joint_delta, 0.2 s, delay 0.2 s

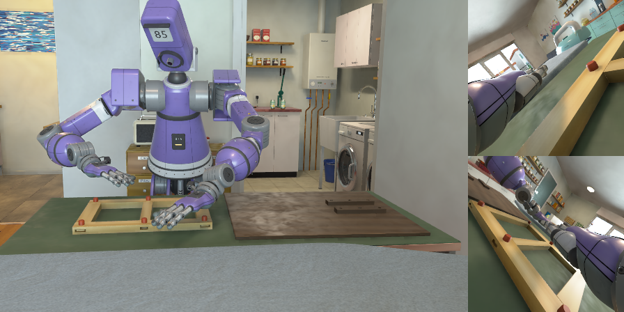R joints 37 59 -28 119 60 -26 -4, 495 -165 890, 37 31 -88, 67 56 48, 30, tips 55 104 74, 27 143 97, 4 153 102, -17 145 98. L joints 97 19 -92 52 60 -8 22, 739 28 854, 39 -24 -89, -76 46 -46, 30, tips 55 -104 74, 27 -144 97, 4 -154 102, -17 -145 98. Torso joints 421. Base. Camera 1775 82 1243, -98 8 -17, 8 100 1

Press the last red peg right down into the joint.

R500500499499501501499501m500499501r500500500 L416650687771310351578501t500500500i500500500r500501500 B500500500
